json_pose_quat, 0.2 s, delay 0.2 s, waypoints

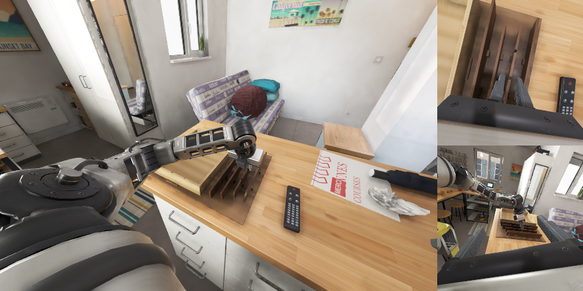R 417 -97 284, -12 99 -7, 90 14 42, 110. L 504 265 77, 41 9 -91, 21 -98 0, 22. Base. Camera 106 59 472, 62 55 -56, 67 -75 0
{"right": {"position": [0.417, -0.097, 0.284], "rotation": [0.400, -0.356, -0.639, -0.552], "gripper": 0.110}, "left": {"position": [0.504, 0.265, 0.077], "rotation": [0.024, -0.971, -0.105, -0.216], "gripper": 0.022}, "base": [0.000, 0.000, 0.000]}

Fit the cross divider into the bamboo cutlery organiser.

{"right": {"position": [0.418, -0.097, 0.284]}, "left": {"position": [0.521, 0.269, 0.033], "rotation": [0.020, -0.971, -0.102, -0.217]}, "base": [-0.001, 0.000, 0.000]}
